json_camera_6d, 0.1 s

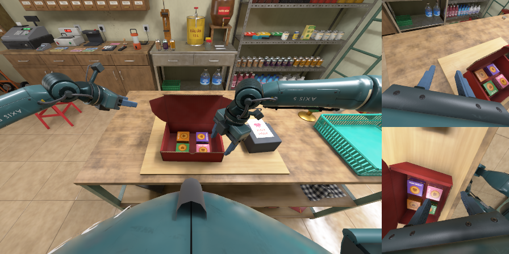R 108 59 477, -17 68 71, 48 69 -54, 72. L -251 -103 533, 41 0 91, 82 44 -37, 48. Base. Head 0 46. Camera 516, 0 -69 -72
{"right": {"position": [0.108, 0.059, 0.477], "rotation": [0.859, -0.251, 0.445, 0.482, 0.687, -0.544], "gripper": 0.072}, "left": {"position": [-0.251, -0.103, 0.533], "rotation": [0.400, -0.899, -0.178, 0.818, 0.438, -0.372], "gripper": 0.048}, "base": [0.000, 0.000, 0.000], "head": [0.002, 0.804]}

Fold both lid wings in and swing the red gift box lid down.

{"right": {"position": [0.140, 0.040, 0.479], "rotation": [0.936, 0.023, 0.353, 0.211, 0.765, -0.608], "gripper": 0.072}, "left": {"position": [-0.255, -0.106, 0.538], "rotation": [0.422, -0.885, -0.197, 0.823, 0.466, -0.326], "gripper": 0.048}, "base": [0.000, 0.000, 0.000], "head": [0.002, 0.803]}
